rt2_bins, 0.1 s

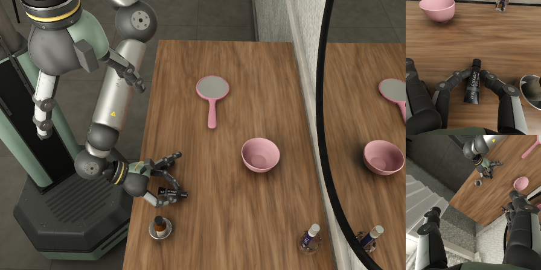R 560 25 1251, 0 0 -100, 0 100 0, 126, tips 0 -75 145, 23 74 147, 0 74 147, -23 74 147. L 552 155 776, 61 58 -54, 68 -74 -3, 15, tips 0 21 145, 23 -103 129, 0 -12 148, -23 -99 132. Camera 925 -91 1639, -43 41 -81, 69 73 0

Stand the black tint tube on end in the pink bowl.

0 128 128 128 128 128 128 0 128 128 128 128 128 128 128 128 128 128 128 128 128 128 133 128 128 128 255 128 128 128 128 129 129 128 127 129 128 131 130
